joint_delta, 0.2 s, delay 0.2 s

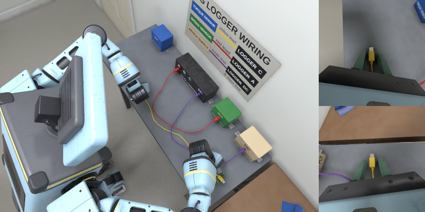R joints 131 49 -120 99 -125 95 131, 561 -442 816, 18 -69 -70, -97 -24 -1, 35. L joints 137 15 -123 107 -100 98 161, 492 188 816, 22 64 -73, 95 -32 1, 36. Torso joints 329. Base. Camera 277 -370 1836, 22 34 -91, 83 -55 0

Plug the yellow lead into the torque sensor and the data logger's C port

R499501502498503496497465 L498501500501498497502464 B500500500
